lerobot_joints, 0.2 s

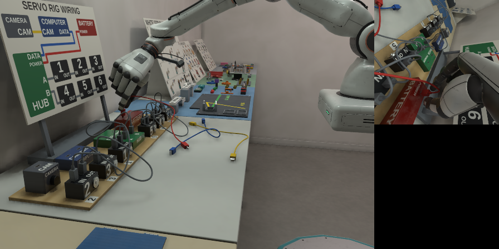R joints 1 55 63 -108 -58 61, 860 129 99, 49 4 -87, -1 100 4, 3, tips 30 45 177, 30 86 178, 8 53 98, -14 52 85, -30 52 79. Torso joints 584. Base. Camera 392 1161 344, 22 -94 -28, -97 -23 1
{"j1.pos": 1.2, "j2.pos": 55.4, "j3.pos": 62.7, "j4.pos": -107.9, "j5.pos": -58.3, "j6.pos": 60.6, "grip.pos": 2, "thumb_x.pos": 29.9, "thumb_y.pos": 45.5, "thumb_z.pos": 177.2, "index_x.pos": 30.2, "index_y.pos": 86.5, "index_z.pos": 178.4, "middle_x.pos": 7.9, "middle_y.pos": 52.5, "middle_z.pos": 97.7, "ring_x.pos": -13.9, "ring_y.pos": 52.2, "ring_z.pos": 85.1, "little_x.pos": -30.0, "little_y.pos": 52.2, "little_z.pos": 79.4, "t1.pos": 584.1, "forward.pos": 0.0, "left.pos": 0.0, "turn_left.pos": 0.0}

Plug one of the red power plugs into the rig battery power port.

{"j1.pos": 1.3, "j2.pos": 55.3, "j3.pos": 62.7, "j4.pos": -107.9, "j5.pos": -58.5, "j6.pos": 60.8, "grip.pos": 2, "thumb_x.pos": 29.9, "thumb_y.pos": 45.6, "thumb_z.pos": 177.2, "index_x.pos": 30.2, "index_y.pos": 86.3, "index_z.pos": 178.3, "middle_x.pos": 7.9, "middle_y.pos": 52.6, "middle_z.pos": 97.7, "ring_x.pos": -14.0, "ring_y.pos": 51.5, "ring_z.pos": 85.7, "little_x.pos": -29.1, "little_y.pos": 52.3, "little_z.pos": 79.4, "t1.pos": 584.1, "forward.pos": 0.0, "left.pos": 0.0, "turn_left.pos": 0.0}
